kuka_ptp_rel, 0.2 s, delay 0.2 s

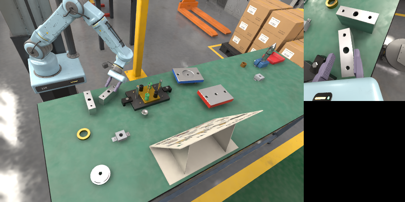R joints -53 39 0 102 -76 87 -63, 455 285 66, 42 -68 -60, -85 -53 -1, 50. Torso joints 428. Camera 1157 94 765, -54 39 -74, 46 88 13

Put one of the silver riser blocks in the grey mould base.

PTP_REL {A1 0.34, A2 0.33, A3 -0.03, A4 0.05, A5 -0.13, A6 -0.58, A7 0.03}
